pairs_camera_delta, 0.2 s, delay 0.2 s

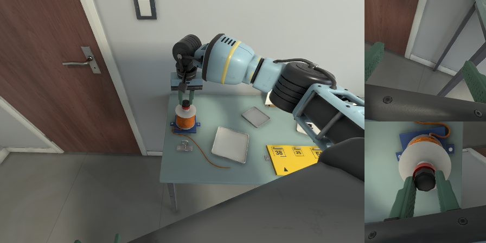R 14 -81 644, -1 64 77, -100 4 -4, 28. L -249 354 471, -9 -55 83, 99 -15 1, 110. Base. Head -20 50. Camera 1325, 0 -64 -77

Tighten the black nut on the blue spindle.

R: position x=-1 y=+0 z=+0 rotation rx=+0.0 ry=+33.1 rz=+40.1 grip=-28 | L: position x=+0 y=+0 z=+0 | base forward=+0 left=+0 turn_left=+0.0
